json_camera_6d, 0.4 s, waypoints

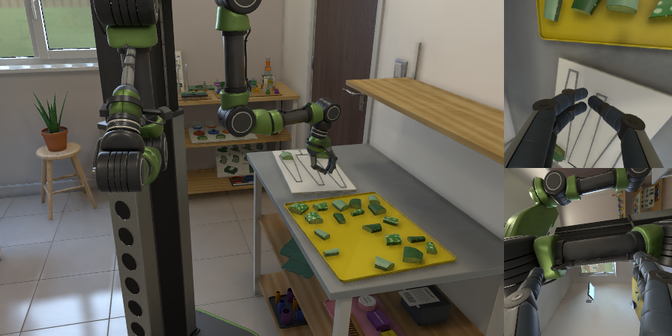R -249 -169 924, -10 -52 85, -6 86 51, 126, tips 0 -75 146, 12 74 147, -12 74 147. L 279 6 1636, 34 80 49, -89 44 -10, 0, tips 0 9 146, 12 -9 147, -12 -8 147. Base. Camera 1530, 0 -92 -39
{"right": {"position": [-0.249, -0.169, 0.924], "rotation": [0.993, -0.003, 0.118, -0.058, 0.855, 0.515], "gripper": 0.126, "thumb": [0.000, -0.075, 0.146], "index": [0.012, 0.074, 0.147], "middle": [-0.012, 0.074, 0.147]}, "left": {"position": [0.279, 0.006, 1.636], "rotation": [0.301, 0.402, -0.865, -0.890, 0.444, -0.104], "gripper": 0.000, "thumb": [0.000, 0.009, 0.146], "index": [0.012, -0.009, 0.147], "middle": [-0.012, -0.008, 0.147]}, "base": [0.000, 0.000, 0.000]}

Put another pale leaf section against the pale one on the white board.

{"right": {"position": [-0.249, -0.169, 0.924], "rotation": [0.993, -0.003, 0.117, -0.058, 0.855, 0.515], "gripper": 0.126, "thumb": [0.000, -0.075, 0.146], "index": [0.012, 0.074, 0.147], "middle": [-0.012, 0.074, 0.147]}, "left": {"position": [0.282, 0.015, 1.621], "rotation": [-0.053, 0.526, -0.849, -0.948, 0.239, 0.208], "gripper": 0.047, "thumb": [0.000, 0.032, 0.146], "index": [0.012, -0.031, 0.147], "middle": [-0.012, -0.032, 0.147]}, "base": [0.000, 0.000, 0.000]}
